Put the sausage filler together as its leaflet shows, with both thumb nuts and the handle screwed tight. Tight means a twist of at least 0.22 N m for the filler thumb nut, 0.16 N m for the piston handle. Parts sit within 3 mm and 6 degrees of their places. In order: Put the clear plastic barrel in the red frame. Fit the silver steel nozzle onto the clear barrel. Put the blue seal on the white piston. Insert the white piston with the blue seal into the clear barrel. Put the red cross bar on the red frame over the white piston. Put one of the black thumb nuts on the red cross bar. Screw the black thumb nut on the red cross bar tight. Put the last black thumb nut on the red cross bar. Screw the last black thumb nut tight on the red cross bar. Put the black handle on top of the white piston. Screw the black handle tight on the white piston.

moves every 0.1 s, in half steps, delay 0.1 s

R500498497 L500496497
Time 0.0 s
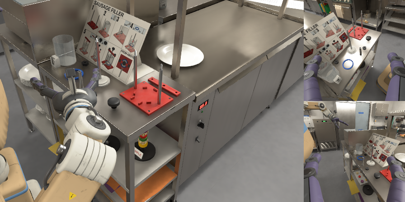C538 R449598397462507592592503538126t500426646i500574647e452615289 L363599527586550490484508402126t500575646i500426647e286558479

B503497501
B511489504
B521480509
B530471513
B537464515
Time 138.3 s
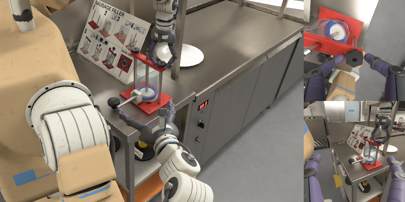C538 R499625401469507595595503531126t500426646i500574647e497633286 L513640488500600500595500468038t500528646i500473647e459557491

L496498502502386501500e504498493
L497496500500382500500e501498496
L496498499500382500500
L496498499500386500500e504502495
L497500500500386500500e502496494
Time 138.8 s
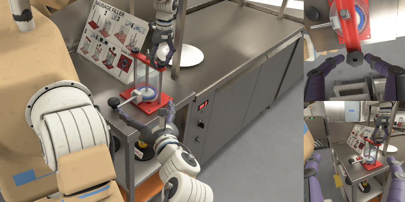C538 R499625401469507595595503531126t500426646i500574647e497633286 L513640488499600500573501569038t500528646i500473647e460558491

L497498500500384500500
L497498500500382500500e504504495
L496498502500380500500e502498494
L496496502500384500500e504502495
L494498500500384500500e503502497
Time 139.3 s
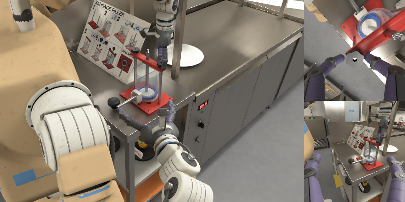C538 R499625401469507595595503531126t500426646i500574647e497633286 L513640488499600500473500596038t500528646i500473647e460557491

L494498500500386500500
L497498500500384500500e504502495
L497498500500382500500e502498494
L496498502500384500500e503500497
L496498502500384500500e503506500
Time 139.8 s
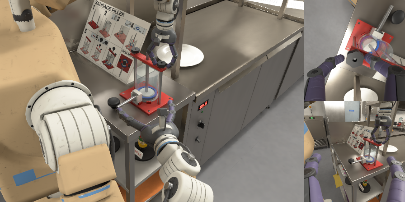C538 R499625401469507595595503531126t500426646i500574647e497633286 L513640488499600500403499522038t500528646i500473647e460557490

L496498502500390500500e503504497
L494498500500430500500
L496498499500476500500
hold
hold
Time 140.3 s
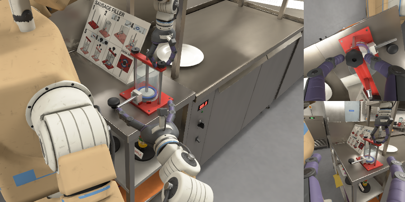C538 R499624401469507595595503531126t500426646i500574647e498633286 L513641488499600500408499460038t500528646i500473647e460558490

L496496502501490498500t500495501i500506500
L496496502501482498500t500489501i500513500
L496498502500492500500t500488500
L496498502500510500500t500497499i500504499
L497500500500550500500t500489494i500518492
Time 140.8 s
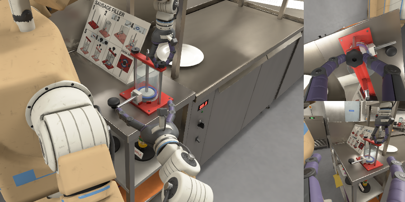C538 R499624401469507595595503531126t500426646i500574647e497633286 L513640488499600500411499455027t500522647i500478648e460558491

L497500500500590500500t500479490i500531484
L496498499500610500500t500474487i500536480e499480489
L496496499498612499500i500535482
L494496500498612499500t500474488i500535481e501494496
L496496499500614500500
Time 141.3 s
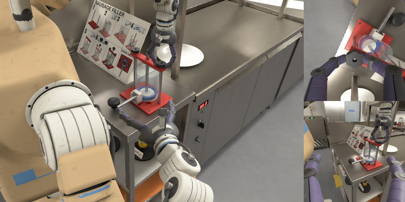C538 R499624401469507595595503531126t500426646i500574647e497633286 L513641488500600500407500538025t500521645i500480646e459554489

L496496499500612500500i500536481e505502494
L496496499500612500500e504506498
L496496499500612500500e504506498
L496496499500610500500
L496496499500610500500e504502495
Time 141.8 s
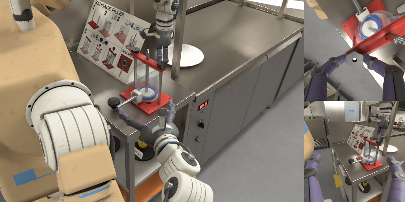C538 R499624401469507595595503531126t500426646i500574647e497633286 L513641488500600500486500599025t500521645i500480646e459554490

L496496499500612500500
L496496499500612500500e504506498
L496496499500612500500e503508500
L494496500500614500500
L496496499500612500500e500500497
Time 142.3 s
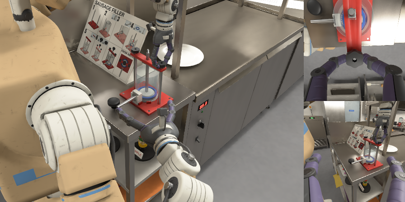C538 R499625401469507595595503531126t500426646i500574647e497633286 L513641488499600500578501563025t500521645i500480646e459554490

L496496499500610500500e503506500
L494496500500612500500e503506500
L496496499500612500500e501504498
L496496499500614500500
L494496500498612499500e504502498
